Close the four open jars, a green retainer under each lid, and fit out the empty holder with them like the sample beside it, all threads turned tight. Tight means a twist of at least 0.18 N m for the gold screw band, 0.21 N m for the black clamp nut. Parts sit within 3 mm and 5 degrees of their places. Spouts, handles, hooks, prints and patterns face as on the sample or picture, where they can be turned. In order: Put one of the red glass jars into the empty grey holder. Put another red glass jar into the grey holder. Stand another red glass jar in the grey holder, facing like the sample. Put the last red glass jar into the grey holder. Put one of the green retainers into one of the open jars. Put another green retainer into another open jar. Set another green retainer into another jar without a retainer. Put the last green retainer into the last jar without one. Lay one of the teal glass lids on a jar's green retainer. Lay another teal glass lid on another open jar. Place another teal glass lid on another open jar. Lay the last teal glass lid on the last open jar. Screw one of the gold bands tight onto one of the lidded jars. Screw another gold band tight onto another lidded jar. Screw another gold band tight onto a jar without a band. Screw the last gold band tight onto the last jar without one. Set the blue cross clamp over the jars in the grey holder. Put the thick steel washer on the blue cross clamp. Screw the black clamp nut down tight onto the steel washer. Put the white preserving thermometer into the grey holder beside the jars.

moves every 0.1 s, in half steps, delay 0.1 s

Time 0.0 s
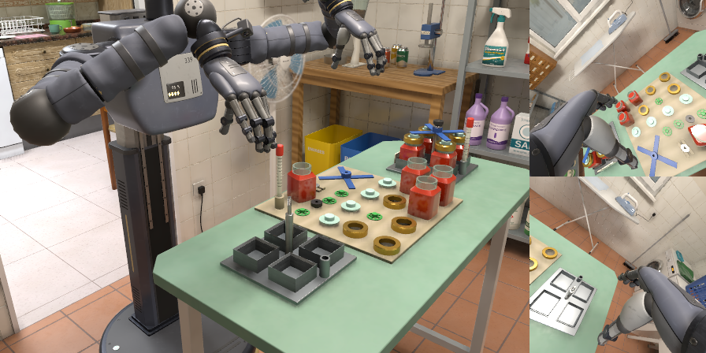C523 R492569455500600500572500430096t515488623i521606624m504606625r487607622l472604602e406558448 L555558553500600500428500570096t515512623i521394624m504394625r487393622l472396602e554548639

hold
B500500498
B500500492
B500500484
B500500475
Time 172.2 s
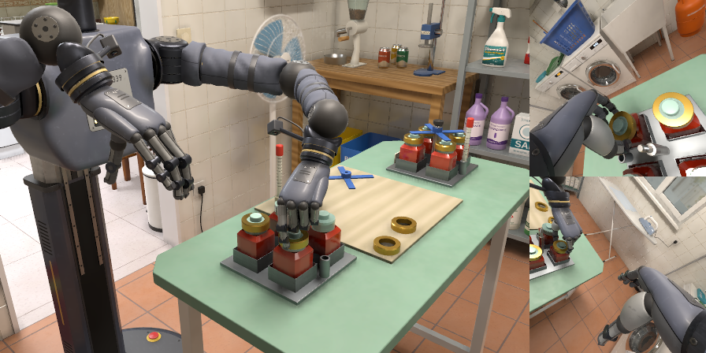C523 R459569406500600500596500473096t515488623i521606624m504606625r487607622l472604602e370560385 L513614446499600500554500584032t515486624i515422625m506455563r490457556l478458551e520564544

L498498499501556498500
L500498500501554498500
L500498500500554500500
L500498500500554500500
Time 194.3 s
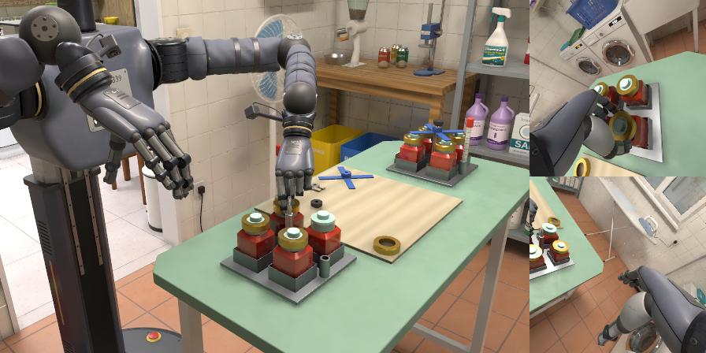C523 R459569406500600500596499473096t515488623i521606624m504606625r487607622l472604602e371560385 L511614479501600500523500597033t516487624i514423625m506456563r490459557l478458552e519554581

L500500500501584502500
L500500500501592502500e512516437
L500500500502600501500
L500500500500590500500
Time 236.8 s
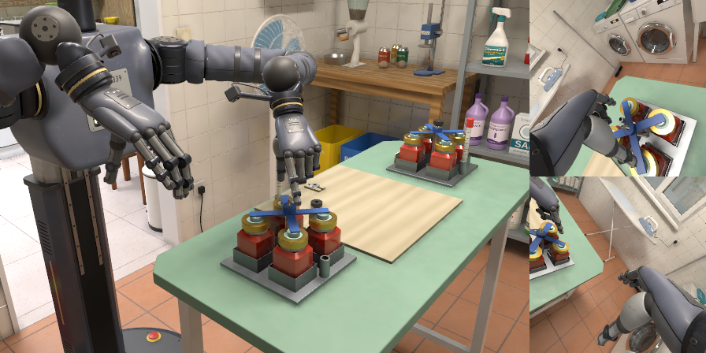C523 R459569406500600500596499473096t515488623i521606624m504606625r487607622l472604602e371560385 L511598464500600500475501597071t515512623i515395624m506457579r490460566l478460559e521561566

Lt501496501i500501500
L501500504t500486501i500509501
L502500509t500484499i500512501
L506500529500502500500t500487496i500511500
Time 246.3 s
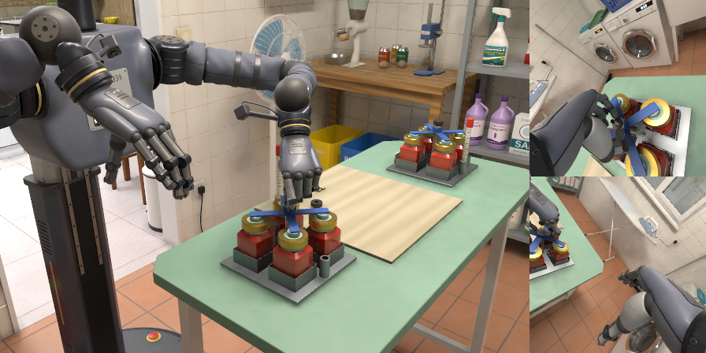C523 R459569406500600500596499473096t515488623i521606624m504606625r487607622l472604602e371560385 L512608463500600500492500600011t518472607i518436608m506456563r490457557l478458552e521566567

L500498500t500501500i500499500
Lt500503500i500498500
Lt500504501i500496500
Lt499504500i499494500m500501504r500501502l500500501
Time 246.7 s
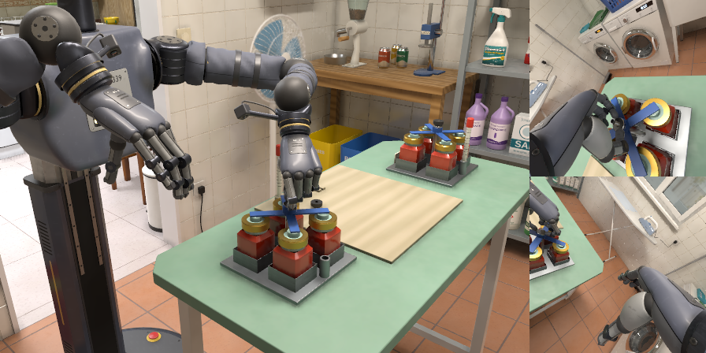C523 R459569406500600500596499473096t515488623i521606624m504606625r487607622l472604602e371560385 L512608463500600500492500600012t517473607i518435608m506456563r490457557l478458552e521566567

Lm500501507r500500504l501503503
Lm500501507r500501504l501503504
Lt500500499i500499499m500500506l500501502
L499492502i500500499m500500504r500500502l500500502
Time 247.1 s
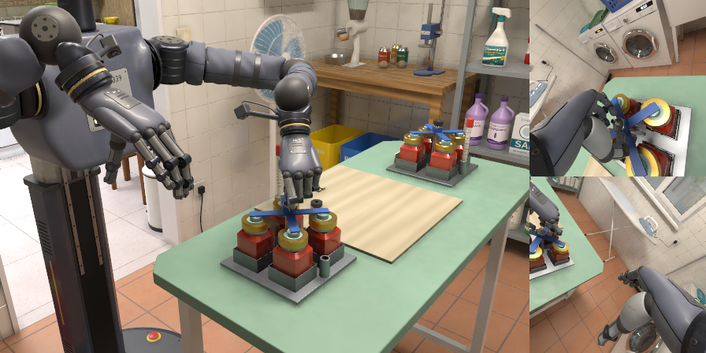C523 R459569406500600500596499473096t515488623i521606624m504606625r487607622l472604602e371560385 L512608463500600500492500600018t517477607i517429608m506457570r490458560l479461555e521566567

L499482502r500500502l501501502
L500466500l501501503
L498454499r500500502
L498460499m500500501r500500502
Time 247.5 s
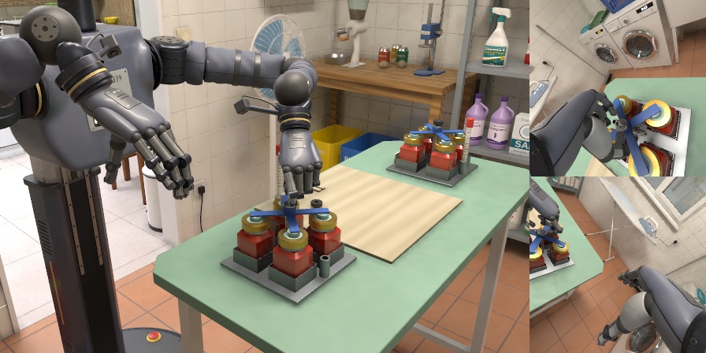C523 R459569406500600500596500473096t515488623i521606624m504606625r487607622l472604602e371560385 L512604463500600499492501600018t517477606i517429607m506457573r490459563l479462557e521564567

L500476500l500499501
L502488501r500501501
hold
Lr500501501
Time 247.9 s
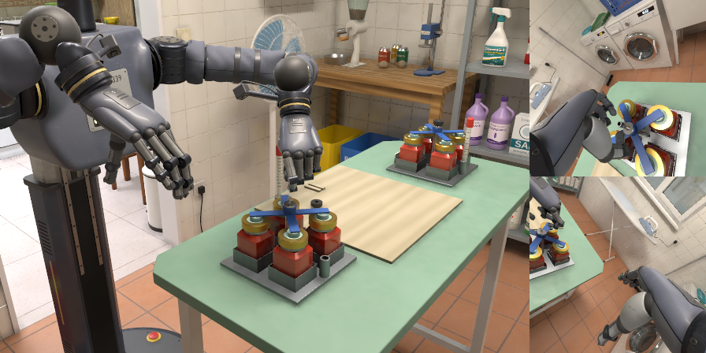C523 R459569406500600500596499473096t515488623i521606624m504606625r487607622l472604602e371560385 L512598463500600500492500600018t517477606i517429607m506457574r490459565l479461559e521562566

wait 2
Lt501502504i500496506m500500504
Lt501511513i501486515m499498520
Lt502523517i502474516m498477541
Lt498529512i506474510m500445544
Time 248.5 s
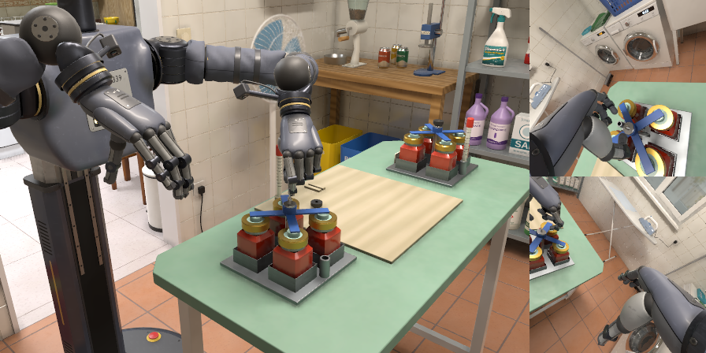C523 R459569406500600500596499473096t515488623i521606624m504606625r487607622l472604602e371560385 L512598463500600500492500600030t518483615i517419619m506457588r490460566l479461559e521562566

Lt499523505i506481502m501447529
Lt498512500m502464510
Lt499506499i502497499m501482500
hold
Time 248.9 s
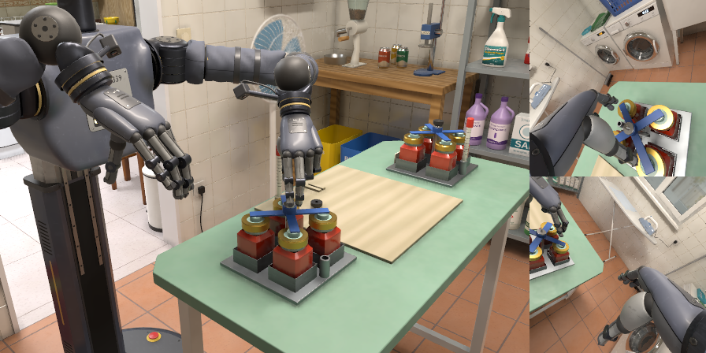C523 R459569406500600500596499473096t515488623i521606624m504606625r487607622l472604602e371560385 L512598463500600500492500600096t516510624i523395624m506401626r490460566l479461559e521562566

hold
L501494504t499496501i500504500m500504499
L504486514500502500500t499488501i500511500m500512500
L511488534500504500500t500487501m500512500
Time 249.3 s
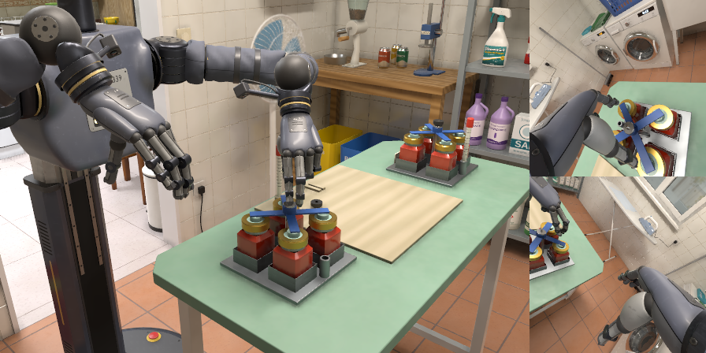C523 R459569406500600500596500473096t515488623i521606624m504606625r487607622l472604602e371560385 L512597464500600500492500600096t515510624i523401626m506397625r490460566l479461559e521562566

L518494555500504500500t500488500m500513500
L523498573500506500500t500489500i500508499m500512500
L526502582500508500500t500487500i500511500m500512500
L527518587500508500500t500487500i500512500m500512500e474496584
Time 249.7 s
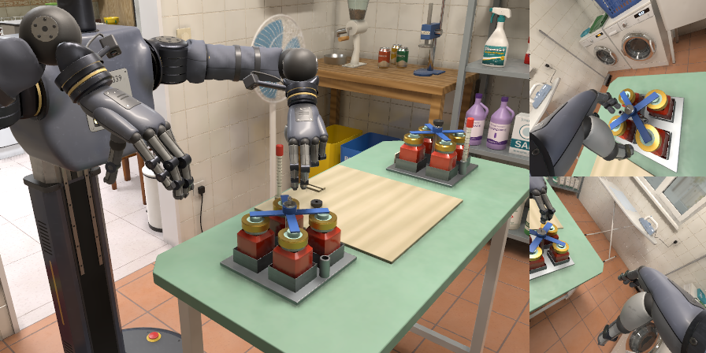C523 R459569406500600500596499473096t515488623i521606624m504606625r487607622l472604602e371560385 L516596477500600499496501600065t515494624i523412625m506414625r490460566l479461559e520561577

L527532587502506501500t500494500m500507500
L528548585502506501500t500497500i500502500m500502500
L527560580500508500500i500503500m500503500
L526566578500508500500t500497500i500504500m500503500
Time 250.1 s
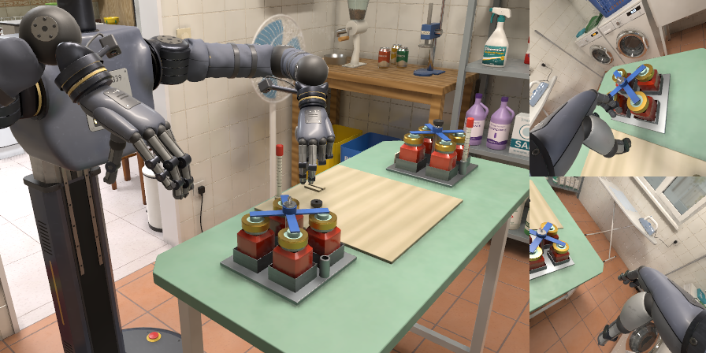C523 R459569406500600500596499473096t515488623i521606624m504606625r487607622l472604602e371560385 L522604495500600500501500600048t515485624i523421625m506422625r490460566l479461559e513562596

L526568578500506500500t500499500i500501500m500501500
L526568576500506500500t500494500i500502500m500502500r500500499
L524568576502506501500t500498500m500501500r499500500
L522562571502506501500t500497500i500502500m500502500
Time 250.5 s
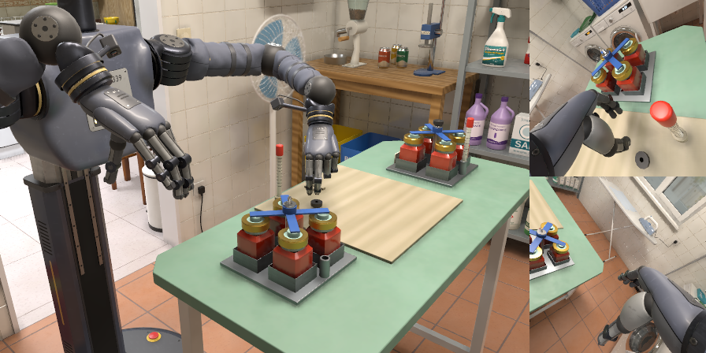C523 R459569406500600500596499473096t515488623i521606624m504606625r487607622l472604602e371560385 L528621514500600500507500600040t515480625i523425625m506425625r490460565l479461559e503562611

L518552559500504500500t500501500r500500501
L514534539500504500500
L507518521
Lm500499500
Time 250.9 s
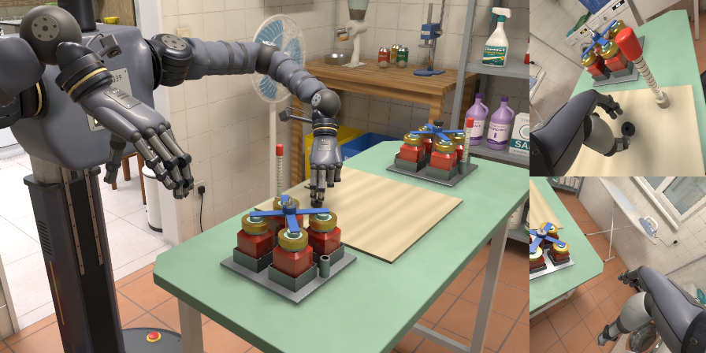C523 R459569406500600500596499473096t515488623i521606624m504606625r487607622l472604602e371560385 L531629523500600500510500600040t515481625i523426625m506426625r490460566l479461559e500562614

hold
L500500500
L500500500
hold
L498506499
L498514501
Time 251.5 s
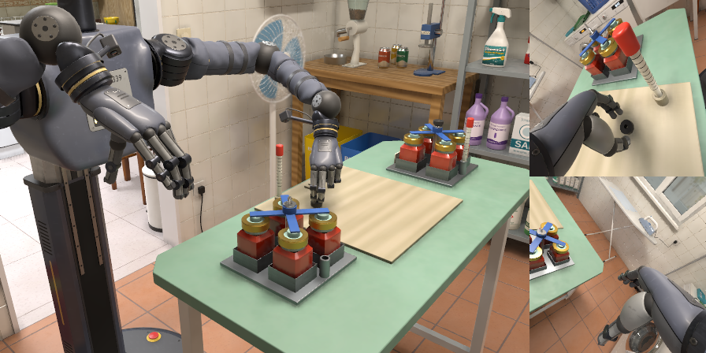C523 R459569406500600500596499473096t515488623i521606624m504606625r487607622l472604602e371560385 L532629524500600500510500600041t515481625i523426625m506425625r490460566l479461559e500562614

L498518501
L498520499
L500518500
L500512500t500495500i500504500m500504500
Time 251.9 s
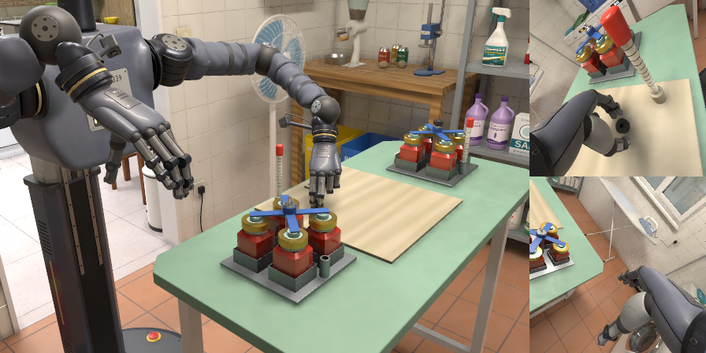C523 R459569406500600500596499473096t515488623i521606624m504606625r487607622l472604602e371560385 L531634524500600500510500600041t515481625i523426625m506425625r490460566l479461559e500563614

L500506500i500505500m500505500
L500504500t500495500i500505500m500505500
Lt500495500i500505500m500505500
Lt500496500i500505500m500505500
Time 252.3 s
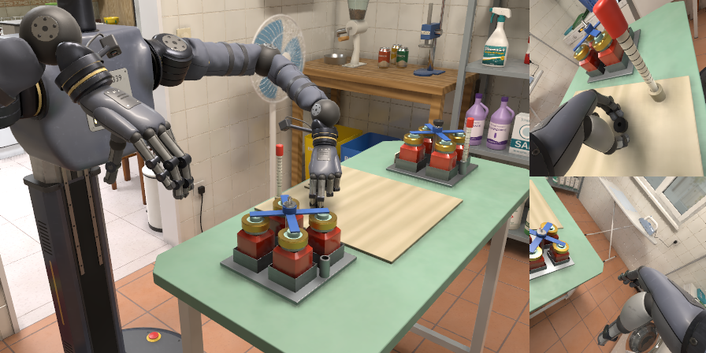C523 R459569406500600500596499473096t515488623i521606624m504606625r487607622l472604602e371560385 L531635524500600500510500600030t515476625i523431625m506430625r490460566l479461559e500564614

Lt500495500i500505500m500505500
Lt499500500i500505500m500505500
Lt500495499i500502499m500501499
Lt501488497i500504499m500503498r500500498l500500498
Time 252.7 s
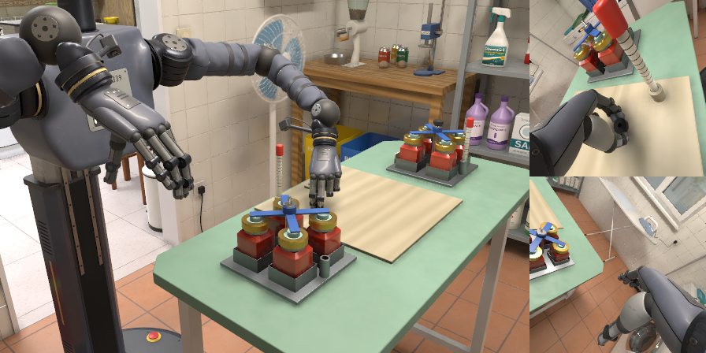C523 R459569406500600500596499473096t515488623i521606624m504606625r487607622l472604602e371560385 L531635524500600500510500600025t515475625i524435626m506435626r490460566l479461559e500564614

Lt502481495i499506498m500505497r500500497
Lt502482495i499507498m500507498l501500497
Lt502483495i499510497m500509497r500500497
L498494499r500500497l501499498
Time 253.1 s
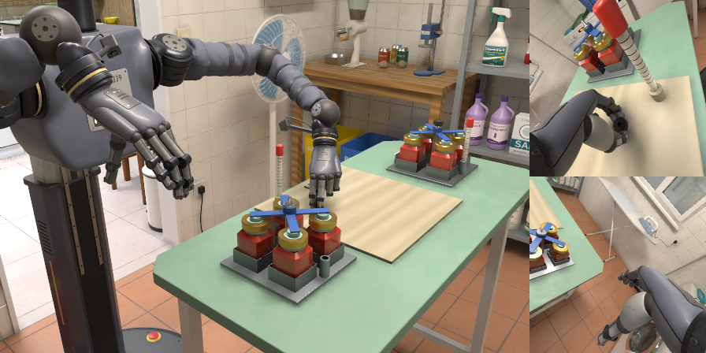C523 R459569406500600500596499473096t515488623i521606624m504606625r487607622l472604602e371560385 L531635524500600500510500600022t515472624i524435626m506434625r490460563l479461557e500564614

L498486499r500500497l500500498
L499468498500498500500r500500497l500500498
L498448491500494500500
L493432475500482500500r500499497l500499498
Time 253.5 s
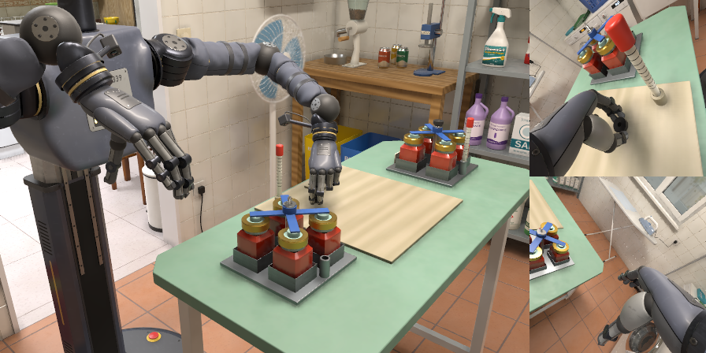C523 R459569406500600500596500473096t515488623i521606624m504606625r487607622l472604602e371560385 L531630523500600500509500600022t515472624i525435625m507434625r490460560l479460554e500563614

L484424454500470500500
L479422436500460500500
L476424424500452500500i498509497r499499498l500499498e530492467
L473426420500446500500e539498451
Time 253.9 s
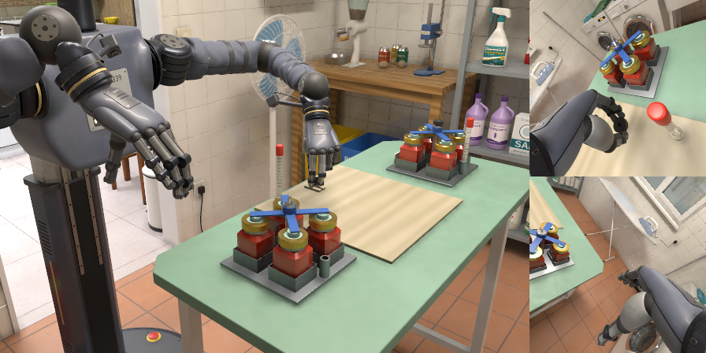C523 R459569406500600500596499473096t515488623i521606624m504606625r487607622l472604602e371561385 L527612510500600500480500598022t515472624i525435625m507434625r490459557l479459552e503560611

L474426418500446500500e548504433
L474438418499444502500r500498499e555504408
L475448414500442500500e560502392
L473466411498442499500
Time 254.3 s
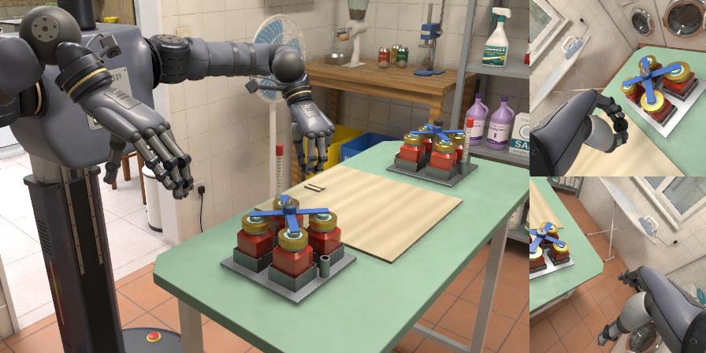C523 R459569406500600500596500473096t515488623i521606624m504606625r487607622l472604602e370560385 L522599495500600500446500584022t515472624i524435625m507435625r490458556l478459551e511561598

L471482413500442500500
L471494413500442500500
L472500415500444500500
L474502424500448500500
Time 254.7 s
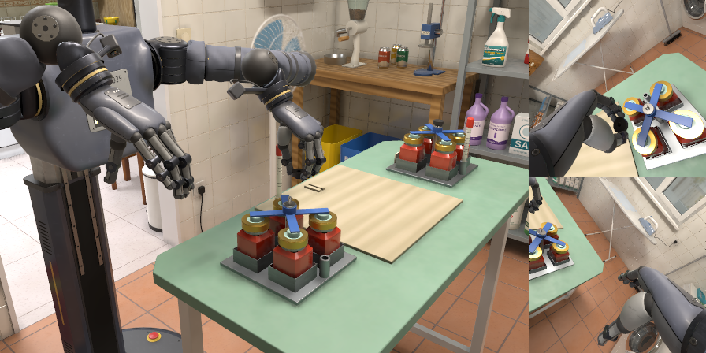C523 R459569406500600499596499473096t515488623i521606624m504606625r487607622l472604602e371560385 L515596473500600500413500550022t515472624i524435625m507435625r490457556l478459551e522562561

L479504436500456500500
L485508458500472500500t503483495e494492434
L493512481500486500500e496490470
L497510495e499492489
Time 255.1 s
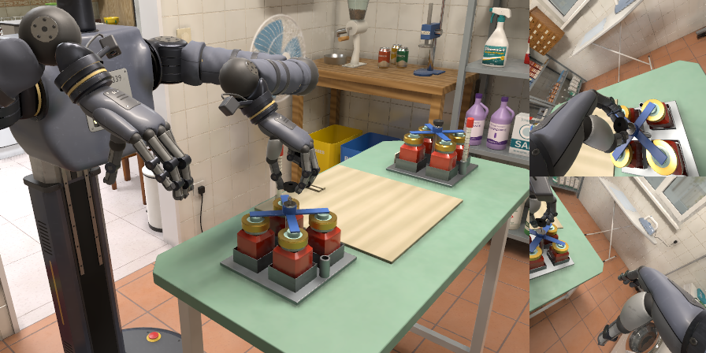C523 R459569406500600500596500473096t515488623i521606624m504606625r487607622l472604602e371560385 L512597463500600500404500529022t516472624i524435625m507435625r490457556l478459551e520562545

Le499498496
hold
hold
L499502502
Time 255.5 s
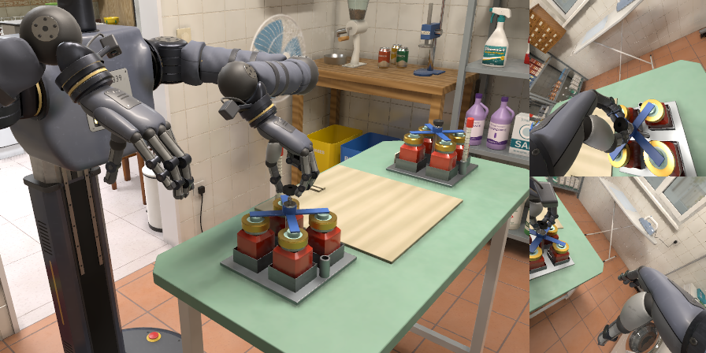C523 R459569406500600500596500473096t515488623i521606624m504606625r487607622l472604602e371560385 L511598463500600500404500528022t516472624i524435625m507435625r490457556l478459551e520561543

L499504504
L499504502
L500504500
L500506500
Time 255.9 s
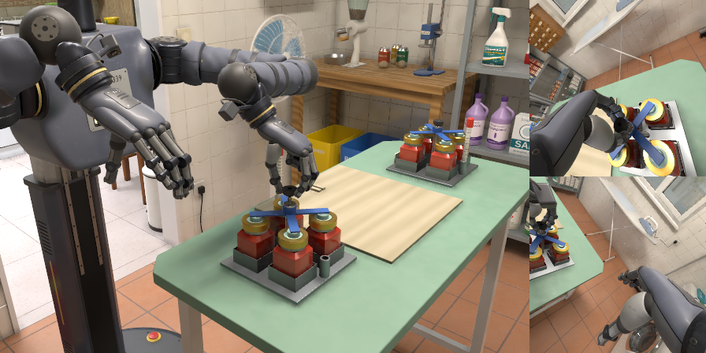C523 R459569406500600500596499473096t515488623i521606624m504606625r487607622l472604602e371560385 L511599463500600500404500528022t516472624i524435625m507435625r490457556l478459551e520561544

L500506500
L500506500
hold
L499502502
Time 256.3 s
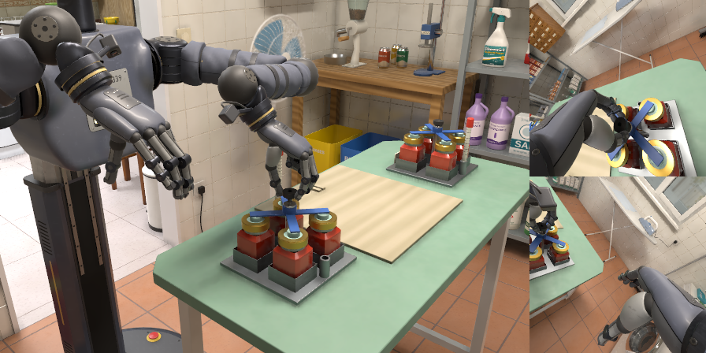C523 R459569406500600500596499473096t515488623i521606624m504606625r487607622l472604602e371560385 L511600463500600500404500528022t516472624i524435625m507435625r490457556l478459551e520562544

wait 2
L500500500
hold
L500502500
L498504499
L498506499
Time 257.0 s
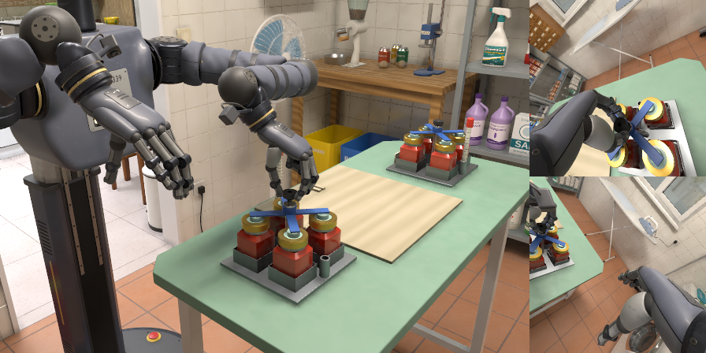C523 R459569406500600500596499473096t515488623i521606624m504606625r487607622l472604602e371560385 L511601463500600500404500528022t516472624i524435625m507435625r490457556l478459551e520562544

L500506500
L499506502
L499504502
L500502500
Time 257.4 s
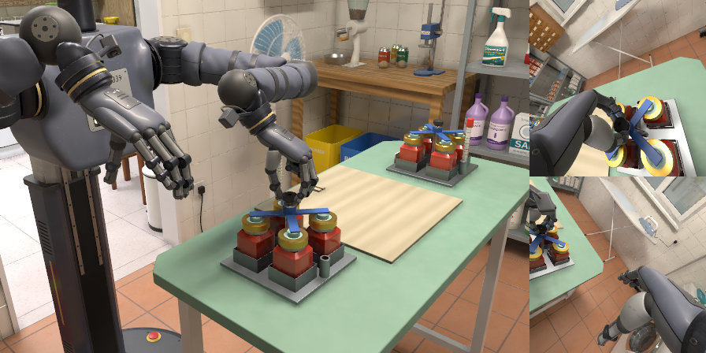C523 R459569406500600500596499473096t515488623i521606624m504606625r487607622l472604602e371560385 L511602463500600500404500528022t516472624i524435625m507435625r490457556l478459551e520563544

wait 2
L500500500500520500500
L500500500500546500500
L502502501500572500500
L502502501499590502500e505494578
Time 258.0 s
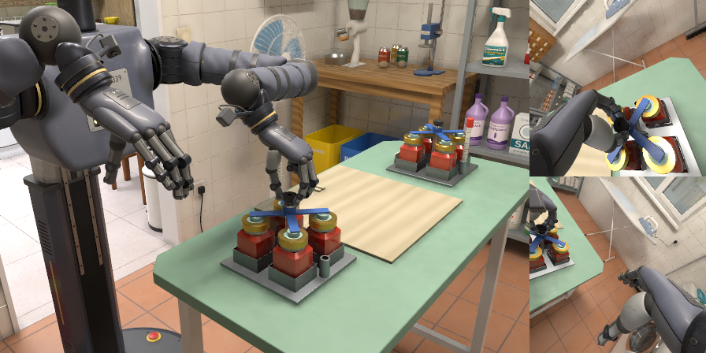C523 R459569406500600500596499473096t515488623i521606624m504606625r487607622l472604602e371560385 L511602463500600500410500543022t517472624i524435625m506435625r490457556l478459551e521563548

L502500501499598502500
L502502499498600499500
L501502498498596499500e498496543
L502500499499590502500t500482495i498509498
